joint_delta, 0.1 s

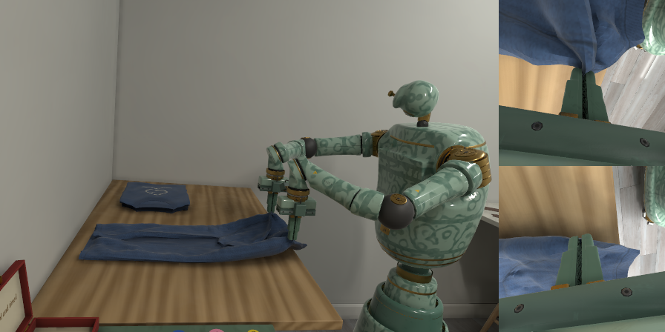R joints 87 26 -82 82 115 -111 2, 552 -130 897, -1 -1 -100, -100 0 1, 3. L joints 75 23 -64 83 113 -129 8, 548 129 898, -2 -1 -100, -100 1 2, 3. Torso joints 288. Base. Camera 933 1197 1319, -20 -96 -19, -98 19 11

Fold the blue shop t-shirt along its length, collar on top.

R507504498512509495511499 L505506495514512496514499 B500500500
